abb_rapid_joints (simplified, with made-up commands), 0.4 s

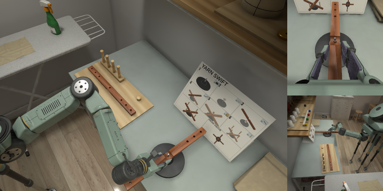R joints 10 105 101 109 126 88 -109, 623 -470 78, 73 -19 -66, -24 -97 1, 37. Torso joints 570. Base. Camera 322 -614 983, 46 39 -80, 65 -76 0
MoveAbsJ [9.8,105.2,101.0,108.8,126.3,88.3,-109.0], v10, fine, tool0;
g_MoveTo 37.2;
Set_torso [570.0];
Set_base [0.0,0.0,0.0];

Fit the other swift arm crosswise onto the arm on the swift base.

g_MoveTo 50.4;
